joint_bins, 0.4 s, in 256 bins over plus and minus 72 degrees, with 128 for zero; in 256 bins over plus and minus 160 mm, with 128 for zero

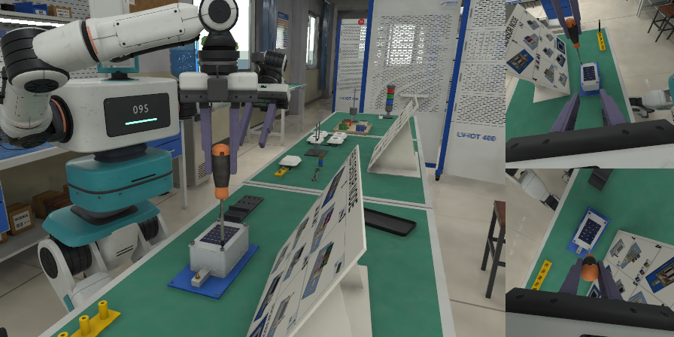R joints 118 18 -98 63 -66 103 -81, 533 -122 235, 0 0 -100, 80 59 0, 33. L joints 98 62 -73 116 -63 67 -17, 430 108 229, 20 -68 -71, -96 -29 0, 46. Torso joints 254. Base. Camera 959 -608 427, -57 77 -29, 81 59 1

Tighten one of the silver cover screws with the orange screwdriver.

128 129 127 131 128 126 147 1 128 128 128 128 128 128 128 92 128 128 128 128
